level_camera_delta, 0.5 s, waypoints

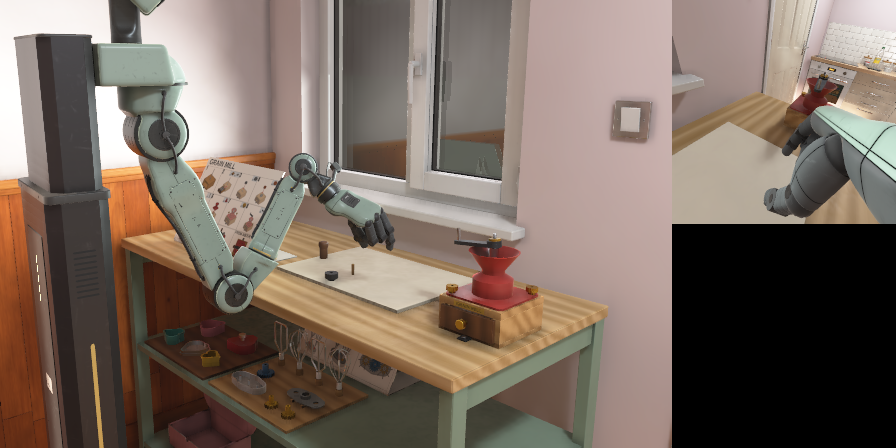R 101 440 1654, 33 90 29, 78 -8 -62, 36, tips 19 18 149, 20 94 150, 8 53 89, -13 48 80. Base. Camera 573, 0 23 97, 100 0 0

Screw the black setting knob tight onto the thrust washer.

R367568558520513494501t500499500i500501500m500500500r500500501
